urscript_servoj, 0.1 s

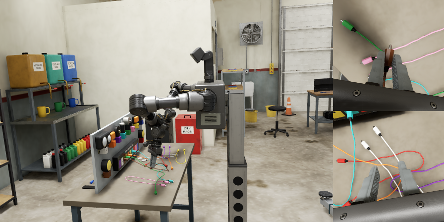R joints 94 52 -123 131 -55 -46 -20, 466 -320 985, 50 0 -87, 0 -100 0, 33. L joints 93 15 -128 125 -69 -26 56, 413 202 937, 21 16 -97, 61 -80 0, 14. Torso joints 854. Base. Camera 23 1906 1584, 16 -97 -17, -99 -15 -5
servoj([1.6423, 0.9010, -2.1450, 2.2919, -0.9601, -0.8005, -0.3517]) # right
rq_move(180) # right
servoj([1.6299, 0.2595, -2.2355, 2.1796, -1.2097, -0.4600, 0.9727]) # left
rq_move(222) # left
set_torso([0.854])
set_base([0.000, 0.000, 0.0000])

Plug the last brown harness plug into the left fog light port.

servoj([1.6422, 0.9012, -2.1447, 2.2907, -0.9601, -0.7996, -0.3526]) # right
servoj([1.6407, 0.3762, -2.2230, 2.1342, -1.1317, -0.5103, 0.5614]) # left
rq_move(238) # left
set_base([0.000, 0.000, 0.0002])
